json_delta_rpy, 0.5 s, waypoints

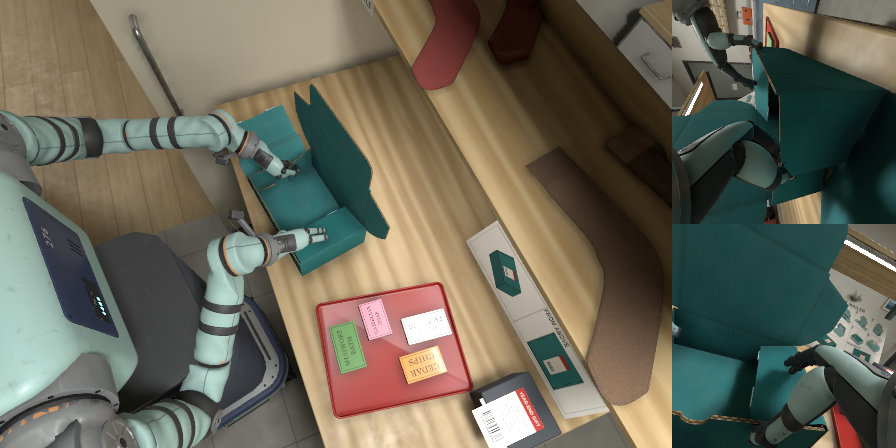R 405 -6 86, 32 28 -91, 88 -43 18, 81, tips 13 -7 102, 18 90 104, 3 87 106. L 482 173 58, 68 3 -73, -12 99 -8, 0, tips 9 -34 103, 18 -42 105, 5 -43 105. Base. Camera 281 -315 912, 23 33 -92, 85 -53 2

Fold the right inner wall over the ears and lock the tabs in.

{"right": {"position": {"x": -0.8, "y": -4.7, "z": -3.6}, "rotation": {"roll": -3.9, "pitch": 1.0, "yaw": 5.2}, "thumb": {"thumb_x": 2.2, "thumb_y": 1.6, "thumb_z": 0.2}, "index": {"index_x": 0.1, "index_y": 0.4, "index_z": -0.1}, "middle": {"middle_x": -2.0, "middle_y": 6.6, "middle_z": -1.7}}, "left": {"position": {"x": -0.6, "y": -0.4, "z": -9.1}, "rotation": {"roll": 0.3, "pitch": 0.8, "yaw": -0.3}, "thumb": {"thumb_x": 9.0, "thumb_y": -34.0, "thumb_z": -20.7}, "index": {"index_x": -3.1, "index_y": 23.9, "index_z": -14.9}, "middle": {"middle_x": -1.0, "middle_y": 12.4, "middle_z": -6.6}}, "base": {"forward": 0.0, "left": -0.2, "turn_left": 0.0}}
